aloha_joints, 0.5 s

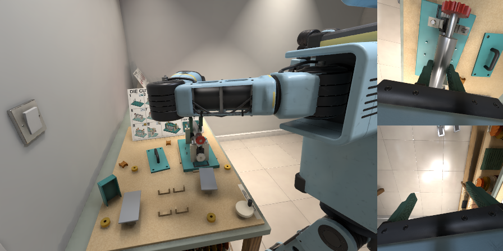R joints 105 47 -78 117 -79 102 -109, 382 -202 1144, 0 0 -100, 0 100 0, 110. L joints 91 61 -89 105 84 -85 30, 439 340 988, 0 0 -100, 24 97 0, 31. Torso joints 509. Base. Camera -222 646 1359, 83 -34 -43, -39 -92 -3
[1.593, 1.067, -1.550, 1.828, 1.471, -1.486, 0.520, 0.29, 1.833, 0.821, -1.363, 2.040, -1.385, 1.787, -1.896, 1.00, 0.509, 0.000, 0.000, 0.000]

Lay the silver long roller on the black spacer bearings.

[1.552, 1.064, -1.559, 1.816, 1.450, -1.446, 0.513, 0.17, 1.833, 0.821, -1.363, 2.040, -1.385, 1.786, -1.896, 1.00, 0.509, 0.000, 0.000, 0.000]
